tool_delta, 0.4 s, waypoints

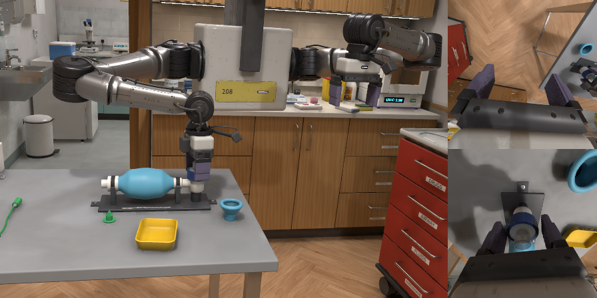R -49 382 1062, 0 100 0, 36 0 -93, 65. L 336 173 1063, 0 100 0, -97 0 -26, 94. Base. Camera 474, 2 29 96, 100 -6 0

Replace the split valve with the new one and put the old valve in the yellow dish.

R500500500500500500460 L500500500 B500500500
